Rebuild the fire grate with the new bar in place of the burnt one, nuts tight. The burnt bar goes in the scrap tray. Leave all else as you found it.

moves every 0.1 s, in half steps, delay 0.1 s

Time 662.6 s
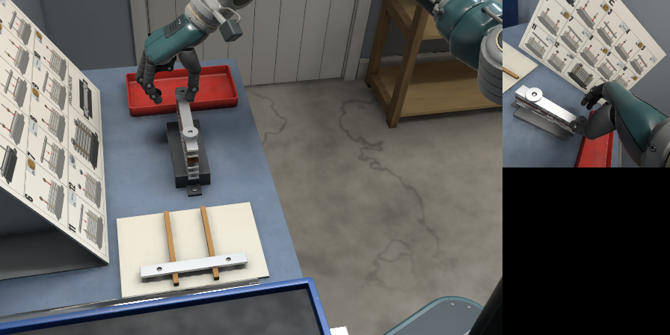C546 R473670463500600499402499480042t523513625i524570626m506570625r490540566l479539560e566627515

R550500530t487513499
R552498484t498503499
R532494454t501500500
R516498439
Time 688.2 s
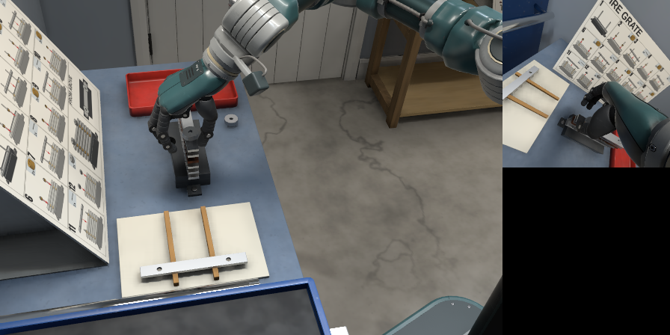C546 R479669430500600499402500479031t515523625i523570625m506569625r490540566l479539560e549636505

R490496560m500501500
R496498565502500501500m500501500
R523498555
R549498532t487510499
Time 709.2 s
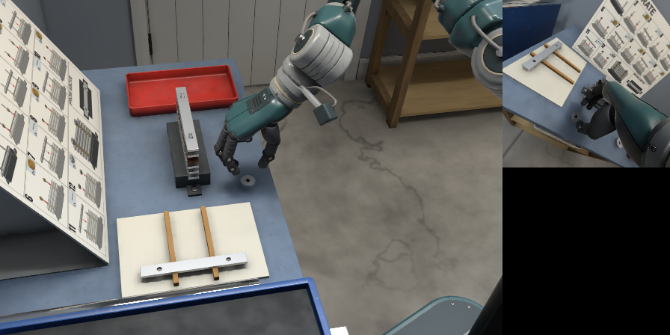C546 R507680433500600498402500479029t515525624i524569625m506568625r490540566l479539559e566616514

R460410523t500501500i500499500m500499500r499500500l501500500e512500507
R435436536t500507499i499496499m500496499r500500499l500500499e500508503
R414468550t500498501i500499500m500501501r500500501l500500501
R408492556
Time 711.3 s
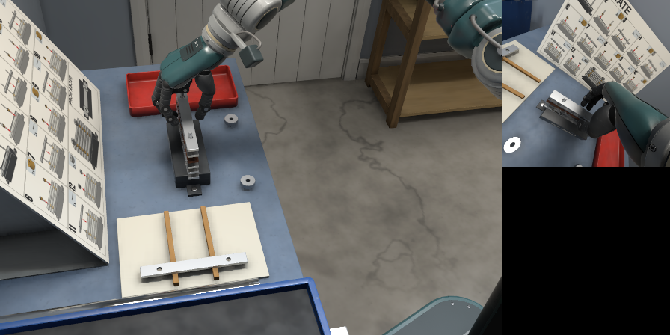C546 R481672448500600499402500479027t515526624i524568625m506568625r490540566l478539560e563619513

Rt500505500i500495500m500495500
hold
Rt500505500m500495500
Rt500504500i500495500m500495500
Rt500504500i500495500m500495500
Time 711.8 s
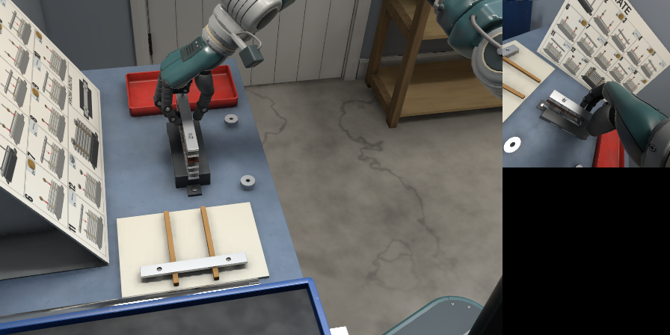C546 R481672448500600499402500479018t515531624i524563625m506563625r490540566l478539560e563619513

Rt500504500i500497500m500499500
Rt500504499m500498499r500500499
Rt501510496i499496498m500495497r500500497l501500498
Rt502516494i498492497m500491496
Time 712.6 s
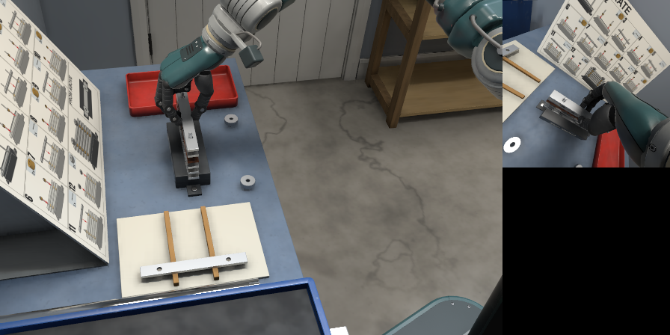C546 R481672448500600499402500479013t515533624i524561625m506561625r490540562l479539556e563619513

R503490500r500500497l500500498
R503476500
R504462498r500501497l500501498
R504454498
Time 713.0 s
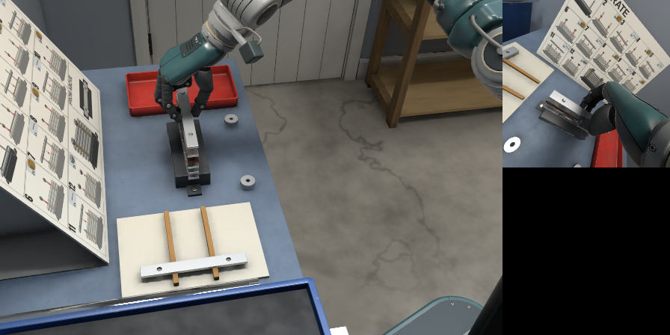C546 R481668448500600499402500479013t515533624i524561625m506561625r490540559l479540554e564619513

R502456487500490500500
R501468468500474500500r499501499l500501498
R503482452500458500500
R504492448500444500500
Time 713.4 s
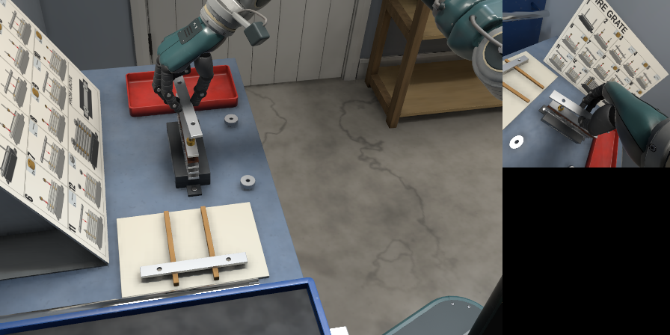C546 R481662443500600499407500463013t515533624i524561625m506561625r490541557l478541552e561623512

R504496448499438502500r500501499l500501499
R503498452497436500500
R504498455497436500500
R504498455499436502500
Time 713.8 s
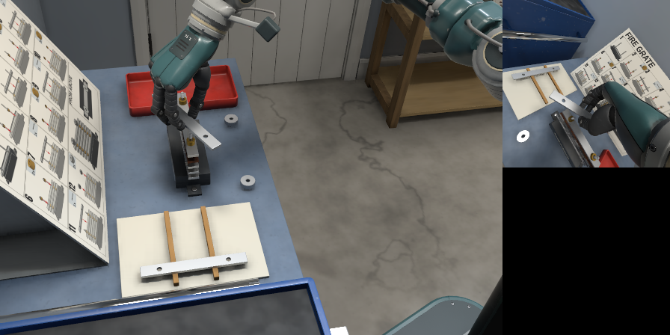C546 R481661433500600498433499426013t515533624i524561625m506561625r490542556l478542551e554630508

R504498455500436500500
R505498456500436500500
R505500456500436500500
R505500454500438503500
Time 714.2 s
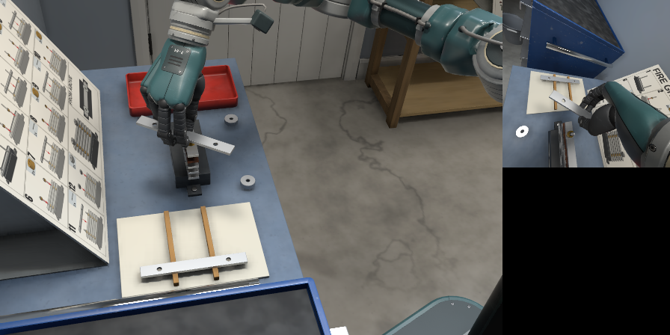C546 R482661424500600498473499404013t515533624i524561625m506561625r490542556l478542551e543642498

R506506449500438503500
R505520446500440500500
R505546454500452500500
R505574466500470500500
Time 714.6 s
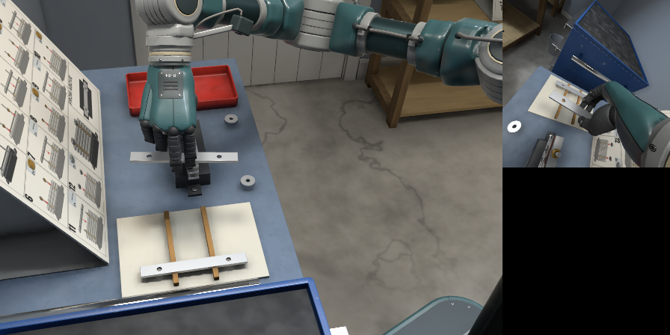C546 R482666413500600498514498401013t515533624i524561625m506561625r490542556l478542551e533651484

R505590484502486501500e504524498
R504590495
R503576500
R503560500
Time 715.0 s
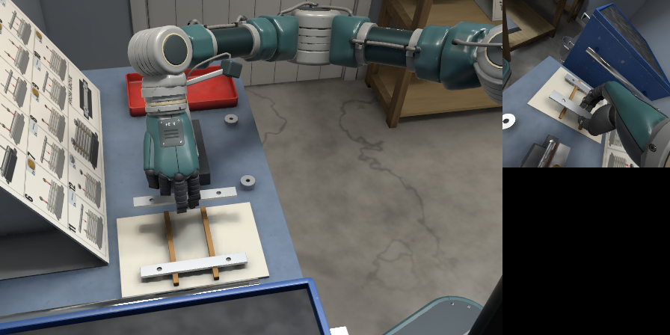C546 R482684411500600499520499402013t515533624i524561625m506561625r490542556l478542551e535656485

R503540500
R503522500
R503508500
R503504500
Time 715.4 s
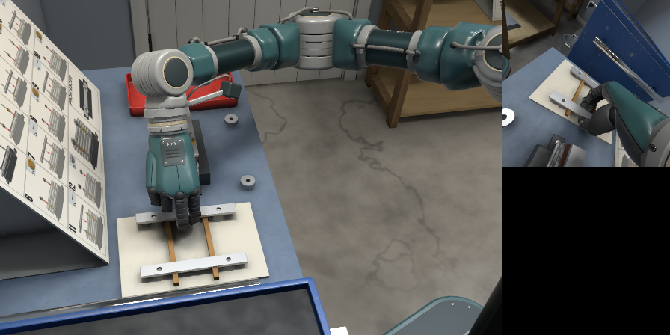C546 R482691411500600499520499402013t515533624i524561625m506561625r490542556l478542551e536657485

R503502500t501508498i499496499m500496499
Rt500499500i500499500m500499500
Ri500501500m500501500
Rt500499500i500502500m500502500
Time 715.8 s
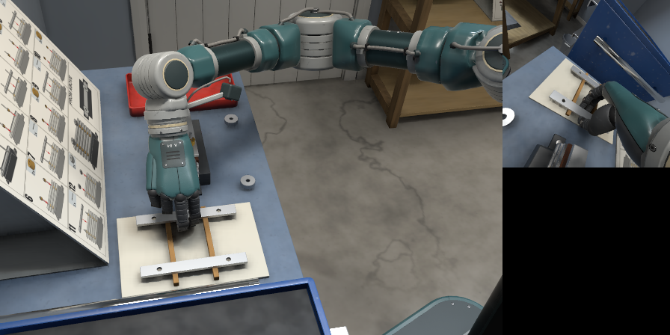C546 R482691411500600499520499402016t515531624i524562626m506562626r490542556l478542551e536658485

Rt500499500i500503500m500503500
Rt500498500i500503500m500503500
Rt500497500
Rt500498500i500502500m500502500r500499502l500499501
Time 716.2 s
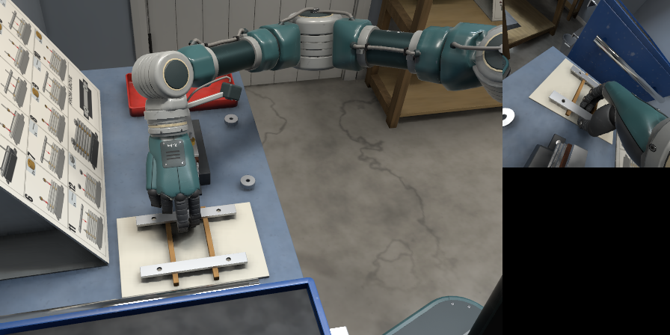C546 R482691411500600499520499402021t515529624i524565625m506565626r490542556l478542551e536658485

Rr500497503
Rt500499500r500499506l501498505
Rr500499504l501499503
Rr500500503l501499506
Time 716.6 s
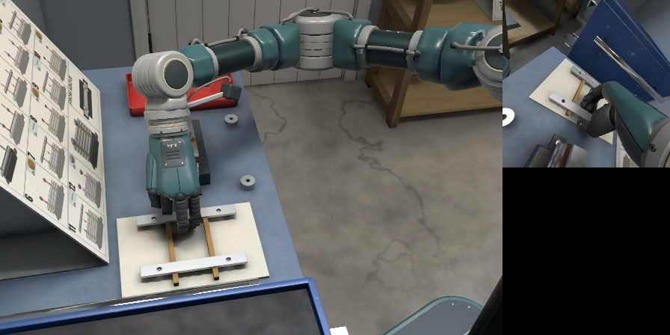C546 R482691411500600499520499402023t515528624i524566625m506566626r490540561l478540554e536658485

Rr500500502
Rr500500502l500499504
Rr500500502l500500502
R503486500r500500502l500500501
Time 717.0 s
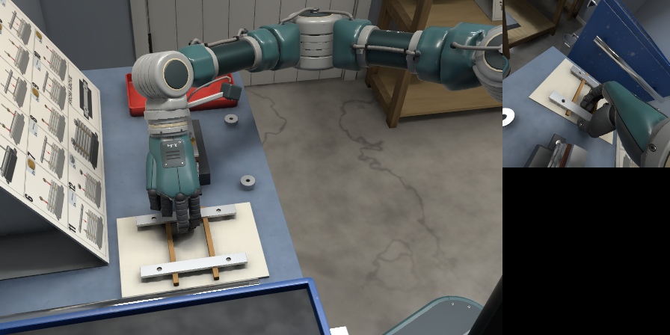C546 R482691411500600499520499402024t515528624i524566625m506566626r490540564l478539559e536658485

R503462500r500500502
R503434500
R503416500
R501406506
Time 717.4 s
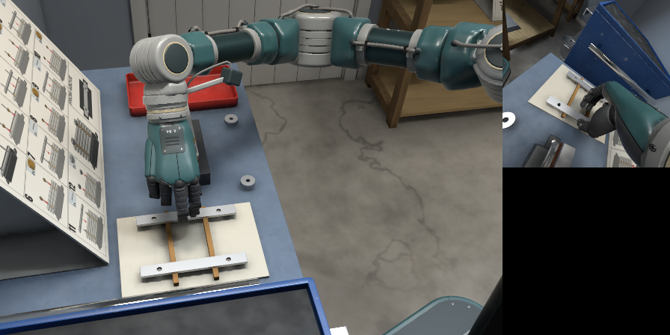C546 R482679411500600499520499402024t515528624i524566625m506566626r490540565l478539559e534655484

R502404517
R503420530
R504452538501500498500
R503480532
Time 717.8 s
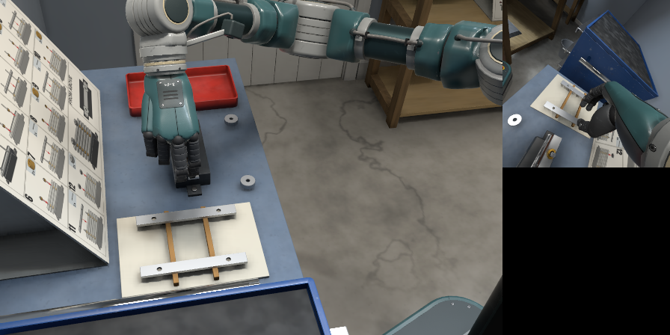C546 R482664417500600499520499402024t515528624i524566625m506566626r490540565l478539559e533650484

R502494517
hold
hold
hold
Rt500495501i499506501m500497497
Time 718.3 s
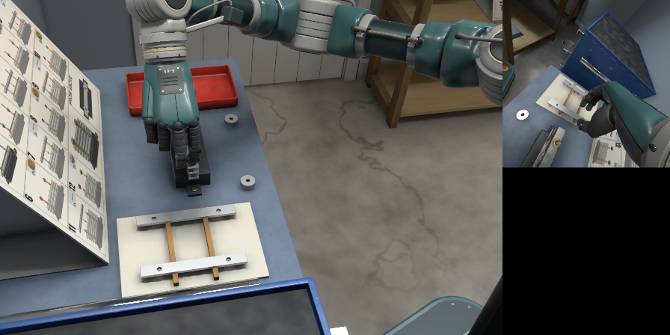C546 R482663419500600499520499402024t515528624i524566625m506566626r490540565l478539559e533649485

Rt500484502i497519502m499484486
Rt500470501i496531501m499477466
Rt500466498i493532497m500482456
Rt501475497i494521496m501493465
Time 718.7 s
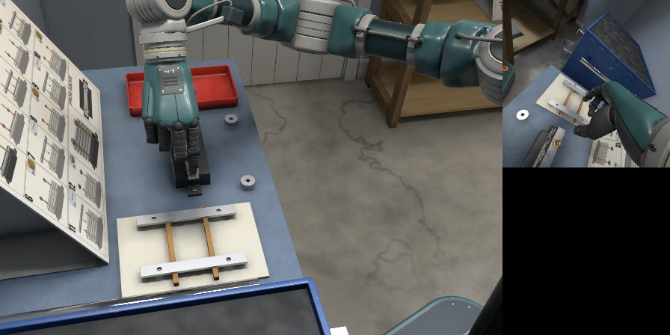C546 R482663419500600499520499402054t515501626i520596627m505543593r490540565l478539559e533649485

Rm501500483
Rt500495499m501501494
Ri499502499
R504498501502502501500
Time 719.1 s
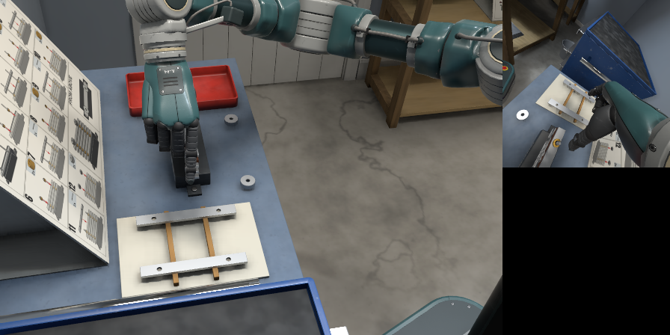C546 R482663419500600499520499402072t515488623i516605624m506544575r490540565l478539559e533649485

R504496508502516501500
R504496518500532500500t500505502i500498501
R503496522500544500500t500510502i500493501e536478552
R503496520499550502500t500513501i500488500e539468555
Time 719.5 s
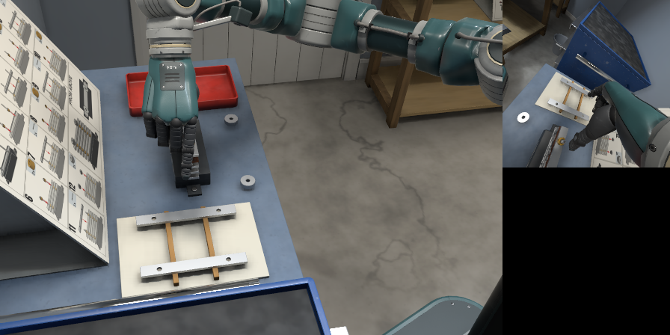C546 R482663422500600500500500400065t515492624i515600625m507544575r490540565l478539559e538647492

R502496517499552502500t500511500i500488498
R504498515500550500500t500509496i500490492
R504498515500550500500t500509490i500489484
R504498515499550502500t501512483i501489485
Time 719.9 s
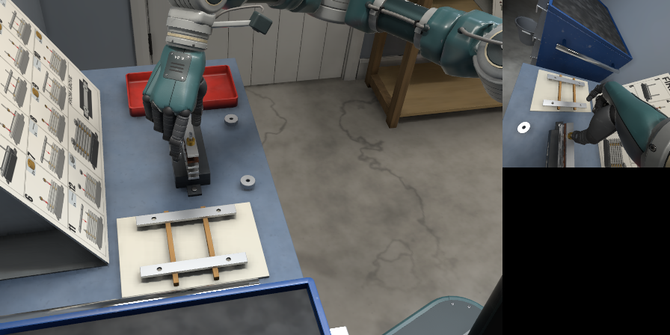C546 R482663426500600500464500407042t515507621i515583618m507544575r490540565l478539559e545640501

R504498515499550502500t500509486i501490490
R504498515500550500500t501510491i502490497
R502498514500550500500t501511496i501491499
R502498514500550500500t501510499
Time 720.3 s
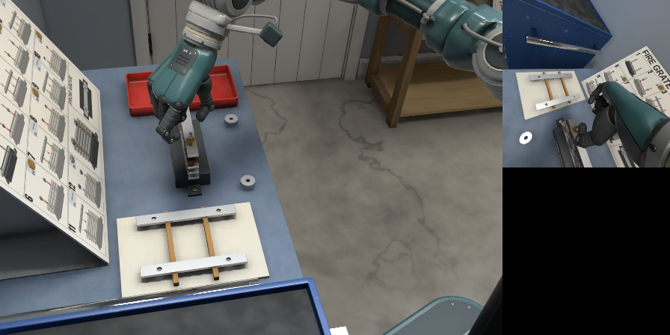C546 R483663429500600499433499426023t517520607i517570608m507544575r490540565l478539559e552633507

R505498514500548500500t499499499
R504498515502548501500t500500499i501495498m500500498r500501499l501500499
R504500515502550501500t500499500i500499500m499500500r500500501l501500501
R502502517500550500500
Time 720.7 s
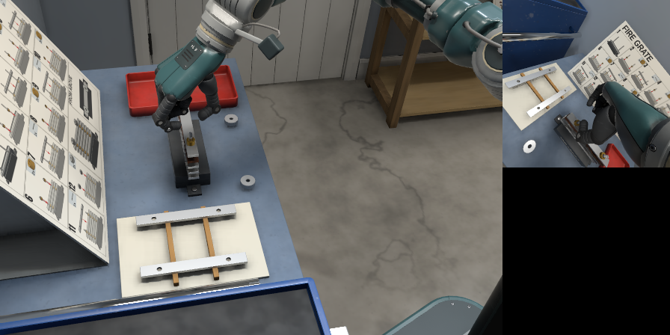C546 R483663432500600499412500453017t517523606i518565607m506544573r490540565l479540559e554630509

R504508518500546500500t500503500m500500501r500500501
R504516518500538500500t500503499i500497499m500500499r500500499l500500499
R504526511500522500500t501502500i500501500m500499500r500501500l500499500
R504534505t501501500
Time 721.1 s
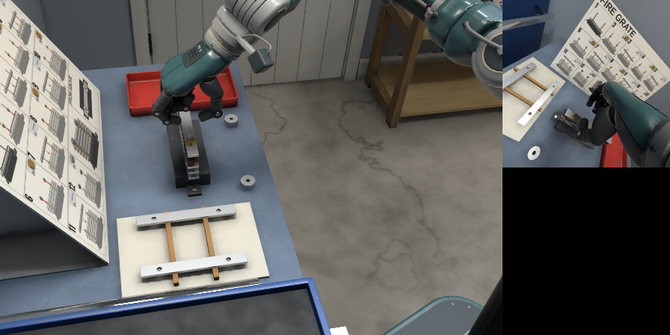C546 R483667435500600499402500478014t517526606i518565607m506544574r490540566l479539559e555629509

R502536501m500500501
R503530500t500501500
R502518497
Rr500499500
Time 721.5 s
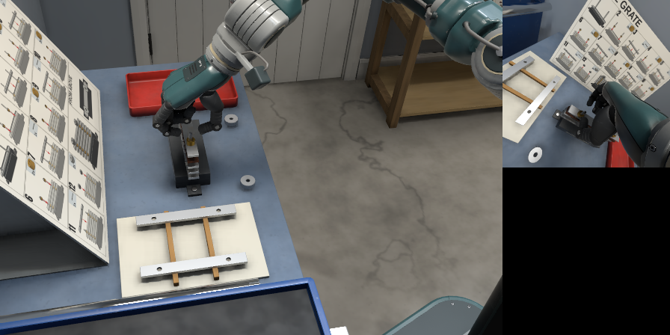C546 R483673436500600499402500479014t517526606i517568608m506543574r490541566l479539560e556628509

hold
hold
R503506500
R503514500
R503518500l500501500
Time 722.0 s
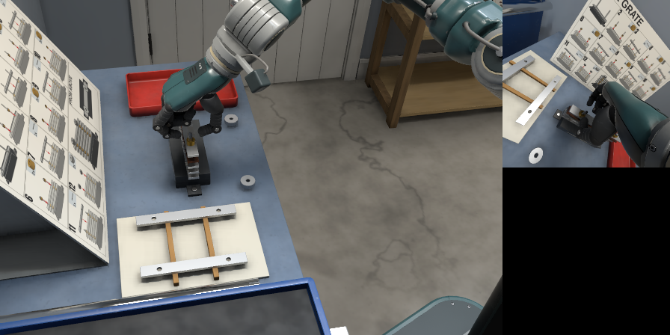C546 R483674436500600499402500478014t517526606i517568608m506543575r490540566l479538560e556628509

R503514500
hold
hold
hold
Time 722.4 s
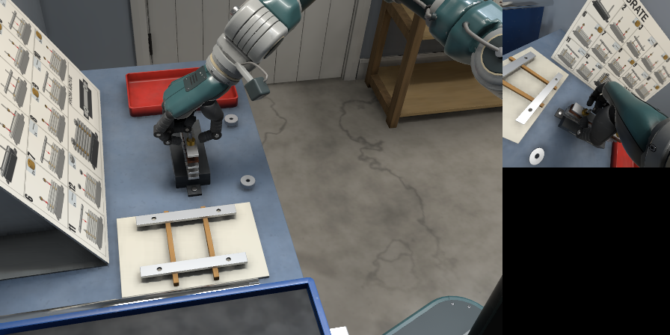C546 R483677436500600499402500478014t517527606i517568608m506543575r490540566l479539560e556628509

Rt500505500i500495500
hold
hold
Ri501495500
Rt500501500i501495500
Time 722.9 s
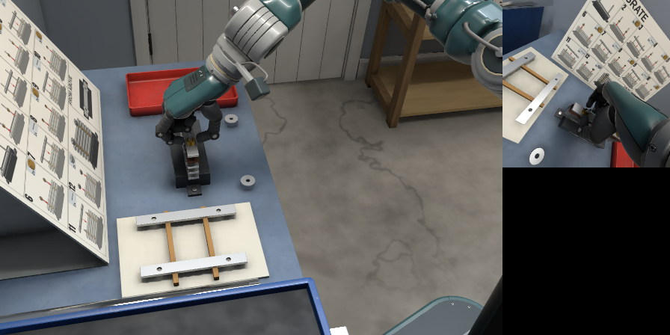C546 R483677436500600499402500478007t517531606i518563608m506543574r490540566l479539560e556628509

Rt500501500i501495500
Rt500502500i500495500
Rt500503500i500499500
Rt500501500
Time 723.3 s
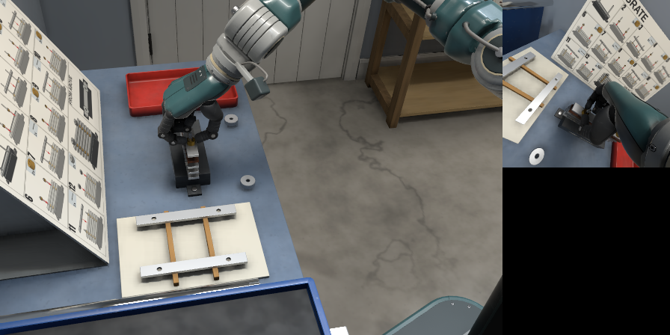C546 R483677436500600499402500478003t517533607i518559609m506543575r490540566l479539560e556628509

Rt501501499i501497498m500500499r500500499l500500499
Rt501504498i501494497m500500497r500500497l500500497
Rt501506497i501492496
Rm500500497r500500497l501500497
Rt500507497i501492496m500500497r500500497l501501498
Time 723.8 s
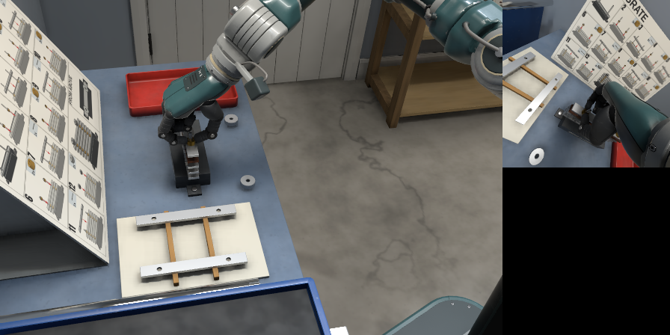C546 R483677436500600499402500478002t518534606i518558608m506544572r490540564l479539557e556628509

Rt500505498i501493497m500500497r500500497l501501498
R504490498t500502499i501496498m500500497r500500497l500500498
R504474498m500500497l500500498
R504458498m500500497r500501498l500500498
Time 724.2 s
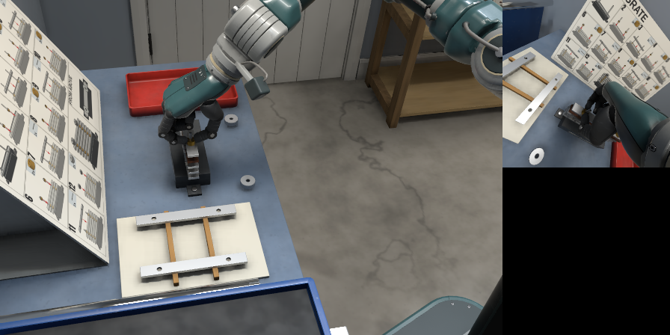C546 R483676436500600499402500479002t518534606i518558608m506544568r490540560l479540555e556628509

R504448498t500503499i501495497m500500497l500501498
R514452501t500502499i501496498m500501498
R535464507m500501500r499502499e523480513
R562480511e549456525
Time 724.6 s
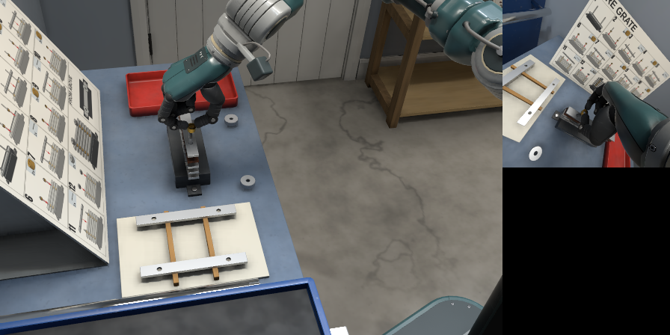C546 R485666436500600499402500478002t518534606i519557608m506544565r490541559l479541553e557626510

R581494516m500500501l500500501e569434528
R584518516i500496498
R573546513t500503498m500500499
R550572507r500500499l500500499
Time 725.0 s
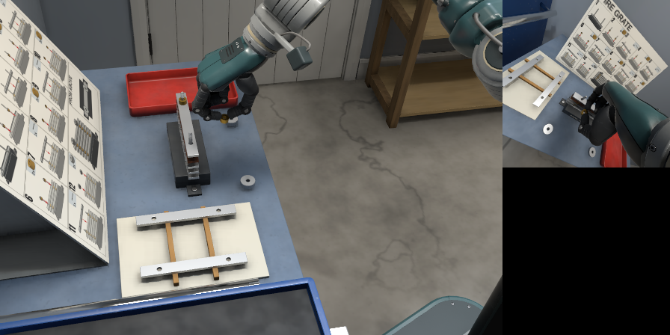C546 R500668439500600499402499479002t518534606i519557608m506544566r490542558l478541553e571614515

R528590506t500502499
R513594502r501500500l501500500
R506588499m500500501r500500501
R504574498t500503498
